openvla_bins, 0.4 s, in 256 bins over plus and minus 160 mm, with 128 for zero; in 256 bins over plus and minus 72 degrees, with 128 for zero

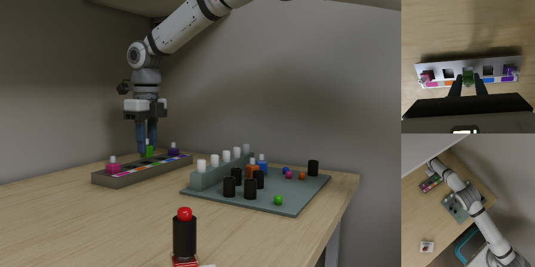R -136 34 862, -1 99 14, 54 -12 84, 27. Camera 225, 1 -99 -14

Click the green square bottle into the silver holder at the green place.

127 144 131 127 129 127 1
